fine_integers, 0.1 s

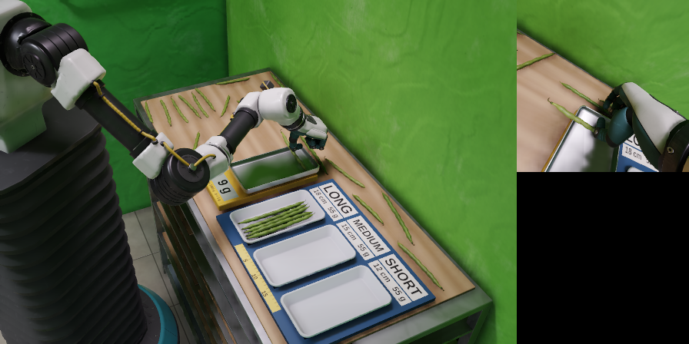R 453 -518 72, 7 10 -99, 83 -56 0, 9, tips 17 30 107, 18 64 108, 7 43 74, -10 40 65, -22 40 58. Base. Camera -597 -1001 966, 65 39 -65, 51 -86 0
45336,-51790,7174,-27217,-14377,-1710,915,1746,2978,10654,1753,6435,10806,651,4350,7389,-954,4039,6548,-2182,4007,5818,0,0,0

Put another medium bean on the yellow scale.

46978,-57181,7184,-26580,-16191,-760,898,1741,2948,10638,1767,6477,10741,647,4347,7353,-954,4043,6563,-2081,3905,6000,-1,3,-2
